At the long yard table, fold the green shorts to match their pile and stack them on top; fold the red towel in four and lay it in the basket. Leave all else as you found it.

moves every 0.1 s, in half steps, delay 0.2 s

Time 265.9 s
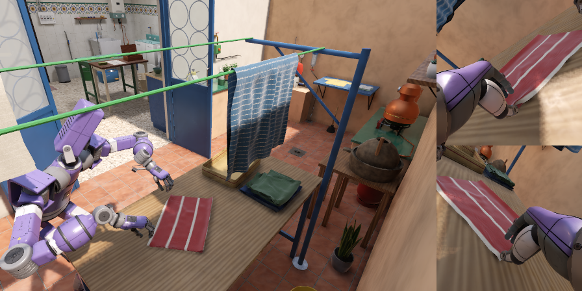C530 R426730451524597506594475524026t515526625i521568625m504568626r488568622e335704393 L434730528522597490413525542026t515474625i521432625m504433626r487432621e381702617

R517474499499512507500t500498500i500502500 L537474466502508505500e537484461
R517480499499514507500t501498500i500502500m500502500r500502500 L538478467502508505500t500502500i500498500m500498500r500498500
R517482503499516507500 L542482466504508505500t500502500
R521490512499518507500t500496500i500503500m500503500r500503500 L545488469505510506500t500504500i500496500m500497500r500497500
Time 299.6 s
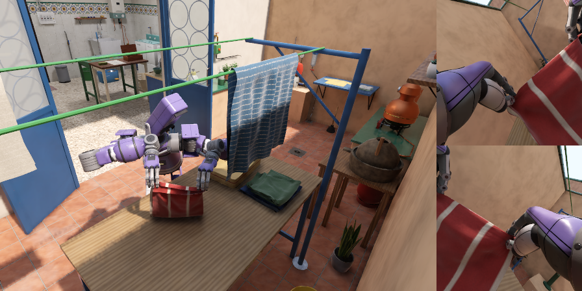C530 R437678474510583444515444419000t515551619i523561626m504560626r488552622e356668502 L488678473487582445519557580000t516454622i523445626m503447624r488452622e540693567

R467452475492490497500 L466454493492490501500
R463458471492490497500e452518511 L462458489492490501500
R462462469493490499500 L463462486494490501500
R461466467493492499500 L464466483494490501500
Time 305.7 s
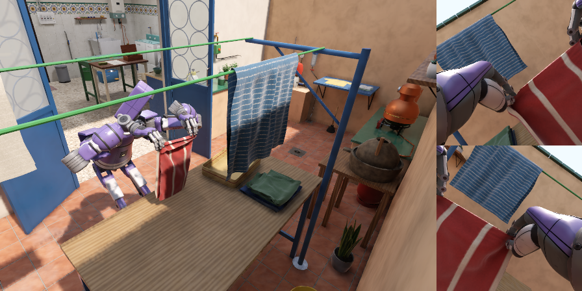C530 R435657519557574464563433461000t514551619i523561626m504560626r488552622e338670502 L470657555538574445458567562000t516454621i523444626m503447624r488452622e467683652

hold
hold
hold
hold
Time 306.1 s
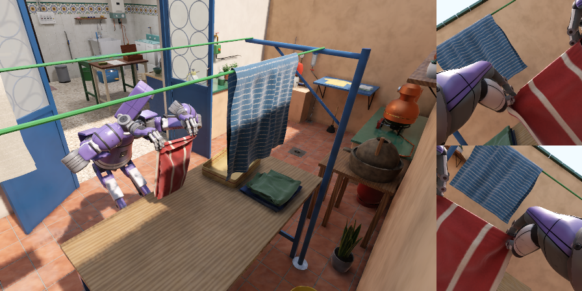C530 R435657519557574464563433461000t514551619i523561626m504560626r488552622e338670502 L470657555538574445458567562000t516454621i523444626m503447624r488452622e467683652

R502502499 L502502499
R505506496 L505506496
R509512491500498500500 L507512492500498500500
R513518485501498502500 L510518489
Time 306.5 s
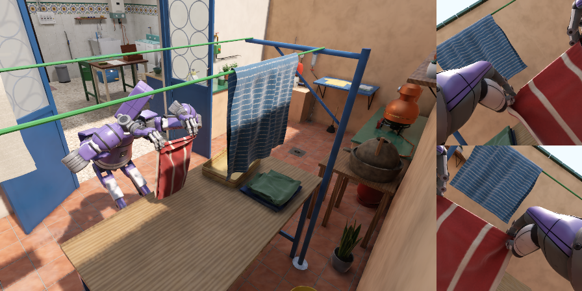C530 R436657519557574464563433461000t514551619i523561626m504560626r488552622e338670502 L470657555538574445458567562000t516454621i523444626m503447624r488452622e467683652

R517522484501498502500 L512524488503498501500
R519524483501496502500 L516526486503496501500
R519528483 L516528486
R517528484503498501500 L516530486501498502500
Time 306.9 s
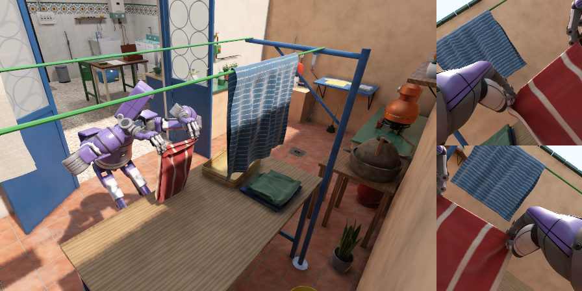C530 R439661516557575466564434462000t514551619i523561626m504560626r488552622e339673502 L473661553538575446457566562000t516454621i523444626m503447624r488452622e467685652

R518530485 L516528486
R516530486 L516530486
R515530484501500502500 L514530487503500501500
R513530485 L514530487
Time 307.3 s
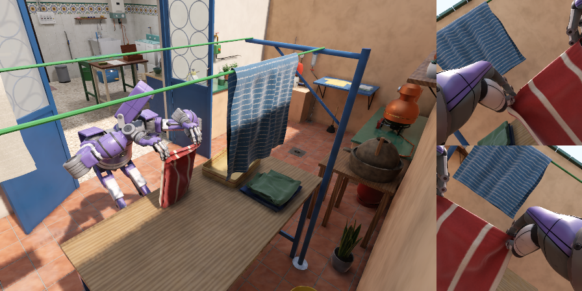C530 R443668512556576467566435462000t514551619i523561626m504560626r488552622e339677501 L476668549538576447456565561000t516454621i523444626m503446624r488452622e467688650

R514532487e502512499 L514530487
R514532487501500502500e499512498 L515534489
R512532488e502512499 L515534489501500502500
R513532490 L513532490
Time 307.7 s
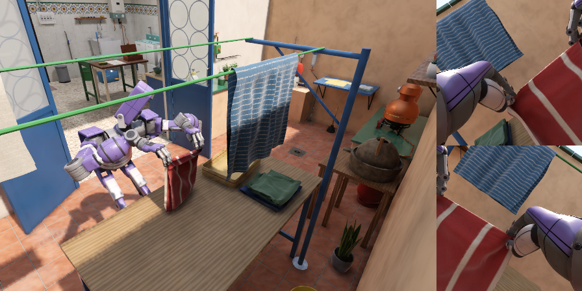C530 R446675509555577468566436461000t514551619i523561626m504560626r488552622e340680500 L479675547538577448455564562000t516453621i523444626m503446624r488452622e467692650

R511530491501500502500 L510530489503500501500
R509524491 L509524491e499504498
R506518493 L506518493e500502504
R503510497 L505510496
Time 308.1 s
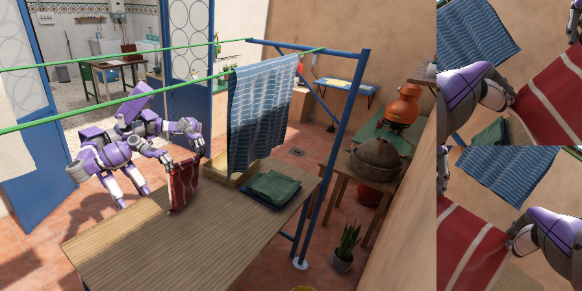C530 R448681507554578468567437461000t514551619i523561626m504560626r488552622e340683500 L482681544537578449455563563000t516453621i523444626m503446624r488452622e467696650

hold
R500502500 L500502500
hold
hold
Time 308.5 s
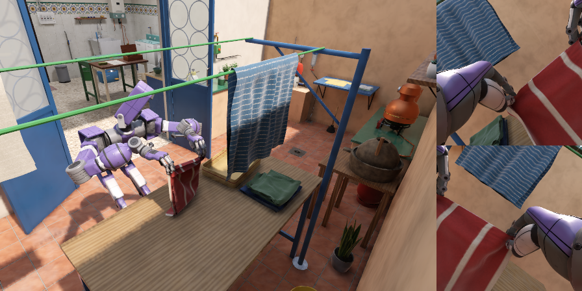C530 R449683506554578468567437461000t514551619i523561626m504560626r488552622e340685500 L483683544537578449455563563000t516453621i523444626m503446624r488452622e467696650

hold
B502500500
B511500500
B526500500
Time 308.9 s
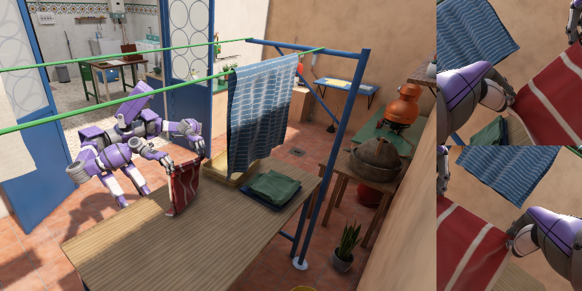C530 R449683506554578468567437461000t514551619i523561626m504560626r488552622e341685500 L483683544537577449455563563000t516453621i523444626m503446624r488452622e467696650

L506504495501500502500 B540500500
B550500500
B552500500
B547500500
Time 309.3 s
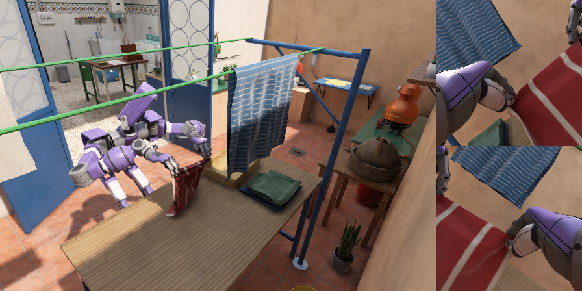C530 R458683498554578468567437461000t514551619i523561626m504560626r488552622e348685494 L492683535537578449455563563000t516453621i523444626m503446624r488452622e474696644

B534500500
B517500500
hold
hold
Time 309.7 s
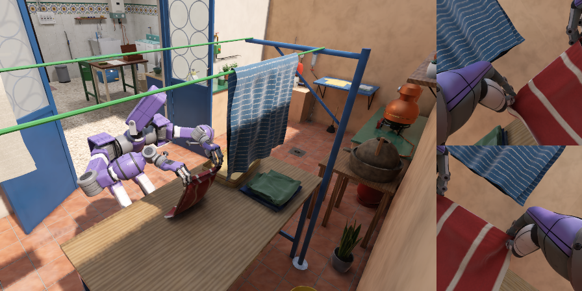C530 R472684485554578468567437461000t514551619i523561626m504560626r488552622e363685480 L506684522536578449454563563000t516453621i523444626m503446624r488452622e490696629

L497498503
hold
hold
hold
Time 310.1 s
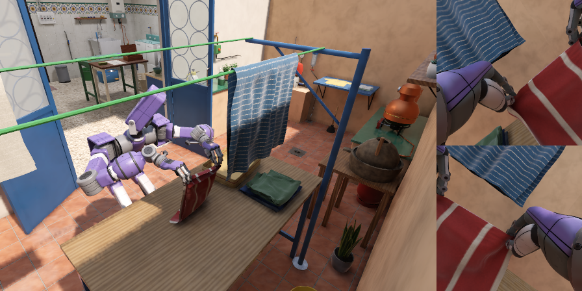C530 R471683487554578468567437461000t514551619i523561626m504560626r488552622e363685480 L505683524536578449455563563000t516453621i523444626m503446624r488452622e490696630

hold
hold
hold
hold
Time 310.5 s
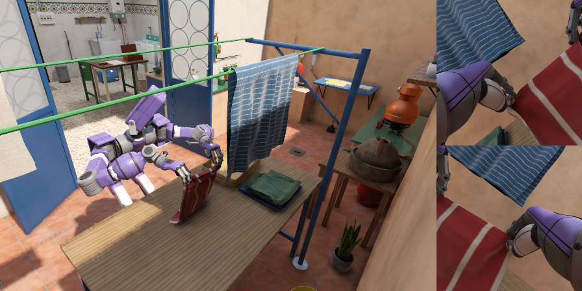C530 R471683486554578468567437461000t514551619i523561626m504560626r488552622e363685480 L505683524536578449455563563000t516453621i523444626m503446624r488452622e490696630

hold
hold
hold
hold
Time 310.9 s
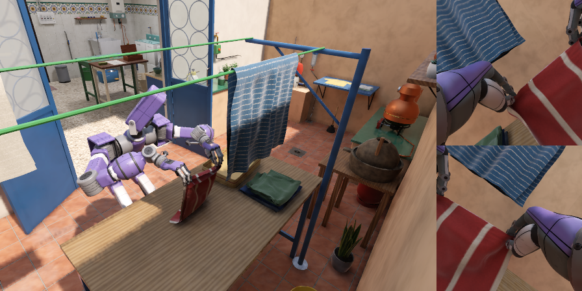C530 R471683486554578468567437461000t514551619i523561626m504560626r488552622e363685480 L505683524536578449455563563000t516453621i523444626m503446624r488452622e490696630

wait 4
R502502499 L502502499
R505504498500498500500 L504504498500498500500
R512510492 L506506495500496500500
R515514489501496502500 L510508493501496502500
R520518486501494502500 L512512492503496501500
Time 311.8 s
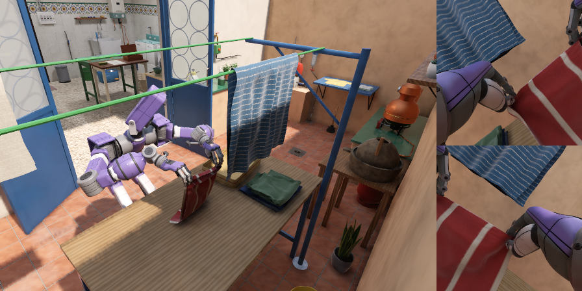C530 R472684486555578469568437462000t514551619i523561626m504560626r488552622e363685480 L506684523537578449454563562000t516453621i523444626m503446624r488452622e490696629

R522520486501494502500 L512514492503494501500
R522522486501494502500 L514514492503494501500
R522522486501494502500 L516514493503494501500
R522522486503494501500 L515516493500494500500
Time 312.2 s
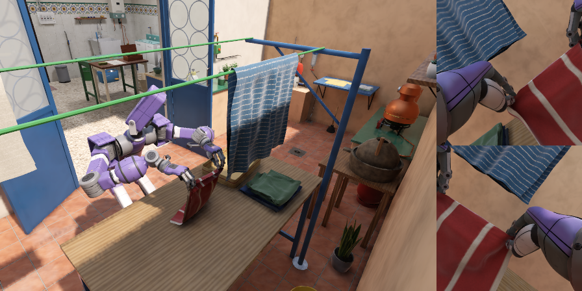C530 R476688483554579471570438464000t514551619i523561626m504560626r488552622e365687480 L508686522538579452451561562000t516453621i523444626m503446624r488452622e490697628

R522522486503494501500 L514518492501494502500
R522522486501494502500 L514518492503494501500
R520522486501496502500 L514518492503494501500
R521524488501496502500 L515518493503494501500
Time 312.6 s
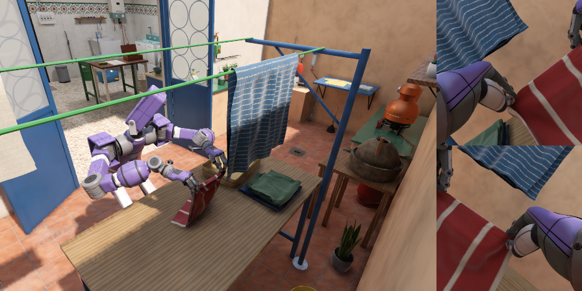C530 R481693480555580475572440466000t514551619i523561626m504560626r488552622e366689480 L512690520539580454448560561000t516453621i523444626m503446624r488452622e489698626

R521524488501494502500e512502503 L513518494503494501500
R519524489502494504500e512500503 L513520494502496504500
R519524489502496504500e515502504 L513522494502496504500
R519526489502496504500 L513522494503494503500
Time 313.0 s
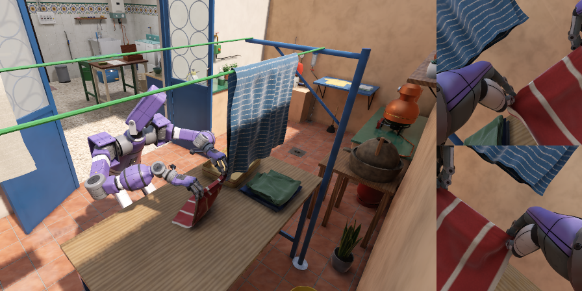C530 R486699477554581477575442469000t514551619i523561626m504560626r488552622e370691481 L515695519540581458444558559000t516453621i523444626m503446624r488452622e489700623

R519526489502496504500 L513522494503494503500
R519526489502496504500 L510524493503496503500
R519526489502494504500 L510524493503496503500m502511494
R518526492 L513526494503496503500
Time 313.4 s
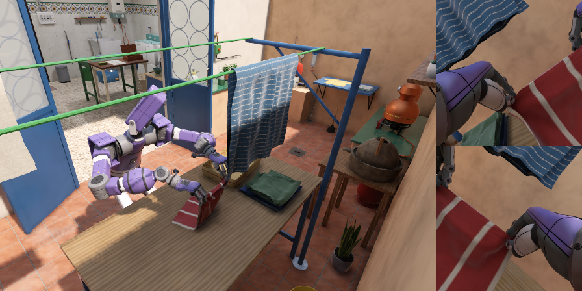C530 R490704476552583480577444470000t514551619i523561626m504560626r488552622e372692482 L517699518539583461441556559000t516453621i523444626m503446624r488452622e489701621

R518526492502496504500 L513526494503496503500
R516524493502496504500 L511524495502496504500
R512520492502498504500 L507520497502496504500e499500498
R508516494501498502500 L505514498
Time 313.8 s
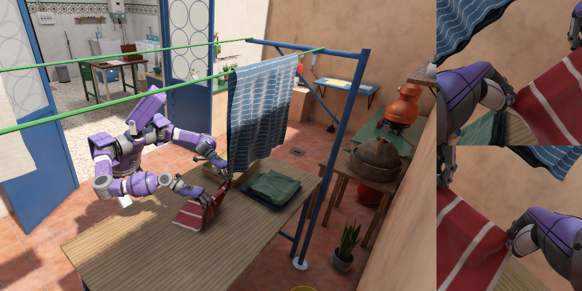C530 R494709474550585483580447472000t514551619i523561626m504560626r488552622e375693483 L520704516539585464438553558000t517453621i523444626m505446625r488452622e488703620

R505510498 L504508498
hold
hold
hold
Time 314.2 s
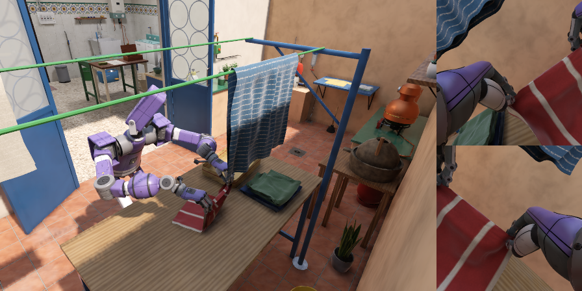C530 R496712473549585484581448473000t514551619i523561626m504560626r488552622e377694484 L521707516538586465437552558000t517453621i523444626m506446625r488452622e488703619

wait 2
L499498503
R498498501501500502500
hold
R500500500
hold
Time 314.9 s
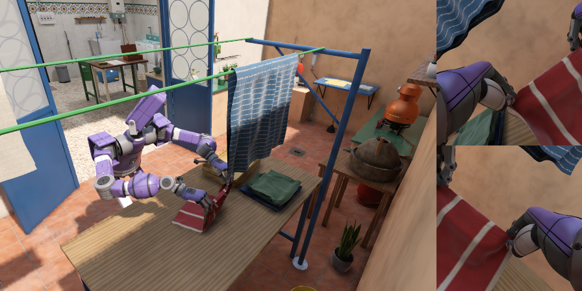C530 R495712473549586484581448473000t514551619i523561626m504560626r488552622e377694484 L521707516538586465437552558000t517453621i523444626m506446625r488452622e488703619

hold
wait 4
Le504478505
Le507458510
Le507450515
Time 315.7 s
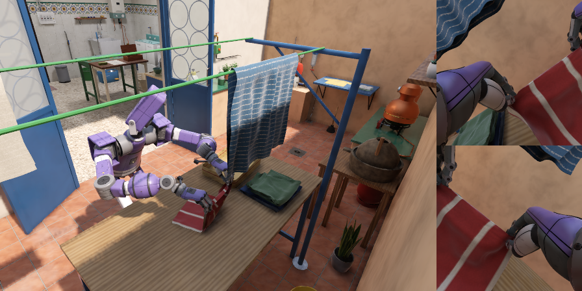C530 R495712473549586484581449473000t514551619i523561626m504560626r488552622e377694484 L521707516538586465437552558000t517453621i523444626m506446625r488452622e488703619

Le504456509
Le502454510
Le501456508
hold
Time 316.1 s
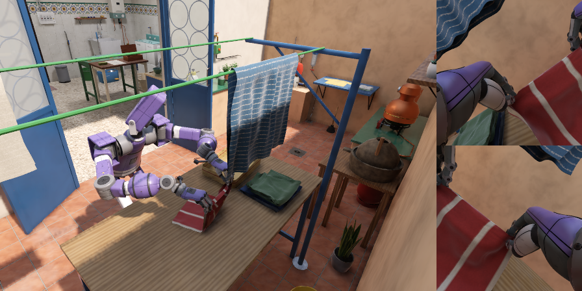C530 R495712473549586484581449473000t514551619i523561626m504560626r488552622e377694484 L521707516538585465437552558000t517453621i523444626m506446625r488452622e490691622

hold
hold
hold
hold
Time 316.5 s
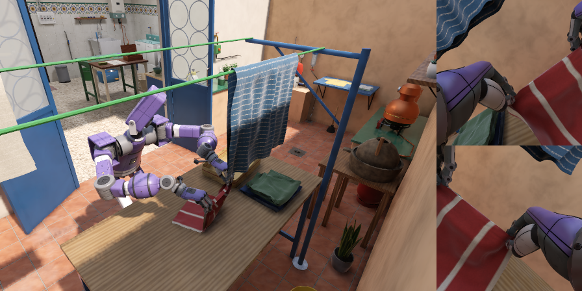C530 R495712473549586484581449473000t514551619i523561626m504560626r488552622e377694484 L521707516538585465437552558000t517453621i523444626m506446625r488452622e490688623

hold
R498500501 L496500502
R497500503500498500500 L494500505503498501500
R494500505499496503500 L487500510
R490500507500496504500 L480500514503496503500
R487500510502496504500 L475502518503494503500
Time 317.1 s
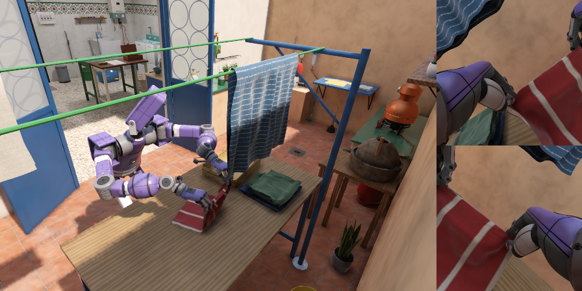C530 R495712474549586484582449474000t514551619i523561626m504560626r488552622e377694484 L519707517538586466436551558000t517453621i523444626m506446625r488452622e490688623

R483502512502496504500 L472502520503496503500
R482502513502496504500 L472504520503496503500
R482502513502496504500e484488494 L472504520504496505500
R481502511501496506500e487488495 L471506518504496505500
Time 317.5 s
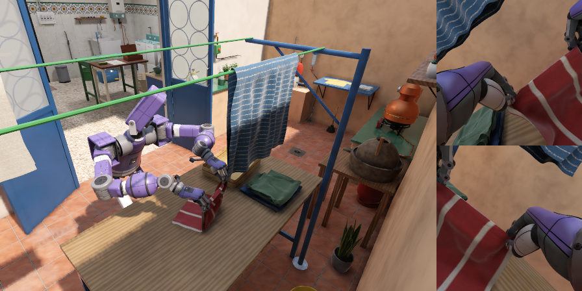C530 R492713476547587486584451475000t514551619i523561626m504560626r488552622e375693483 L514708521537587469434549557000t517453621i523444626m506446625r488452622e490688625

R479504512501496506500e487494495 L470506516504496505500
R477508513e484500494 L469510514
R476510511502498504500 L468512512503498503500
R476510511502498505500 L470516511504498505500
